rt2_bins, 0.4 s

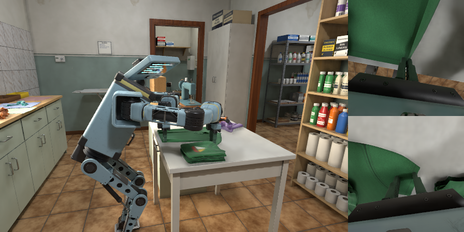R 569 -201 834, 0 0 -100, 0 -100 0, 34. L 276 -122 840, 1 0 -100, 0 -100 0, 4. Base. Camera 61 -1280 1291, 22 94 -25, 97 -23 1

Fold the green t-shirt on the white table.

0 127 131 128 128 128 129 187 128 128 128 128 128 128 255 128 128 128
